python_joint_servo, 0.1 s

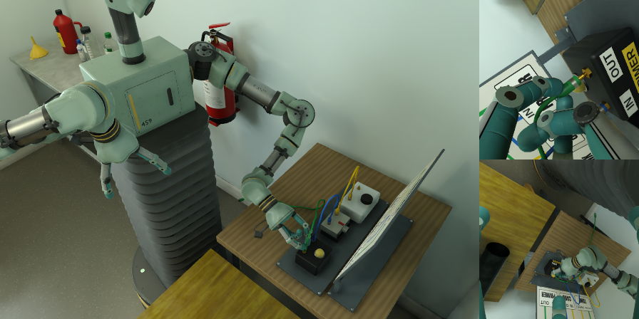R joints 125 51 -92 118 -83 113 111, 339 -186 1277, -15 22 -96, -20 95 25, 142, tips 0 -82 147, 71 41 147, -71 41 147. L joints 66 31 -114 104 19 -96 145, 596 167 905, 91 9 -41, -41 -4 -91, 17, tips 0 -29 102, 10 2 144, -10 1 145. Torso joints 468. Base. Camera 1003 -361 1890, -58 43 -69, 63 78 -4
right.servo_j([2.173, 0.889, -1.604, 2.051, -1.454, 1.968, 1.945])
right.gripper.move(0.142)
right.move_thumb(0.000, -0.082, 0.147)
right.move_index(0.071, 0.041, 0.147)
right.move_middle(-0.071, 0.041, 0.147)
left.servo_j([1.154, 0.541, -1.997, 1.809, 0.328, -1.669, 2.538])
left.gripper.move(0.017)
left.move_thumb(0.000, -0.029, 0.102)
left.move_index(0.010, 0.002, 0.144)
left.move_middle(-0.010, 0.001, 0.145)
torso.move(0.468)
base.move(0.000, 0.000, 0.000)

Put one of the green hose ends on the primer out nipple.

left.servo_j([1.140, 0.534, -1.999, 1.790, 0.312, -1.660, 2.543])
left.gripper.move(0.020)
left.move_index(-0.012, 0.004, 0.132)
left.move_middle(0.013, 0.004, 0.133)
